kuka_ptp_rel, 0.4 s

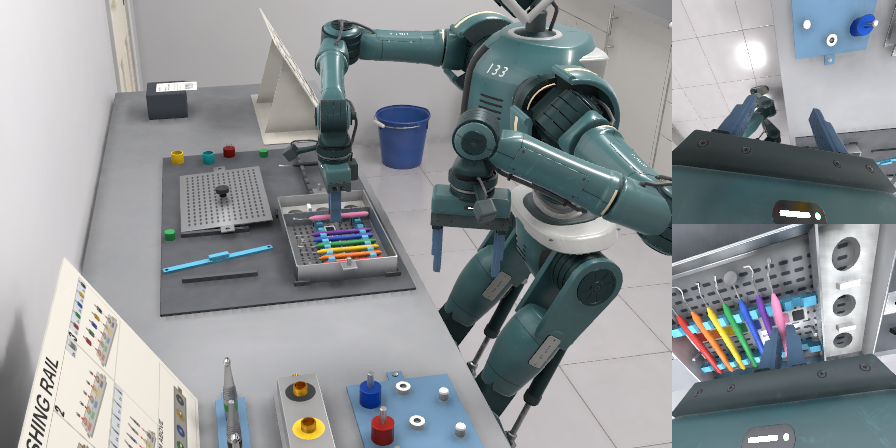R joints 95 12 -103 95 -86 78 -99, 420 10 57, 0 -1 -100, 0 -100 1, 9. L joints 135 100 -114 122 -85 111 -86, 293 442 172, 0 0 -100, 94 -34 0, 75. Torso joints 388. Base. Camera 660 1443 785, -15 -88 -46, -99 17 -1

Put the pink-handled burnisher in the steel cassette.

R: PTP_REL {A1 -0.73, A2 -0.18, A3 -0.52, A4 -0.30, A5 -0.68, A6 -0.57, A7 -0.24}
R: GRIP(5.9)
L: PTP_REL {A1 -0.02, A2 -0.01, A3 -0.03, A4 -0.08, A5 -0.02, A6 -0.04, A7 -0.07}
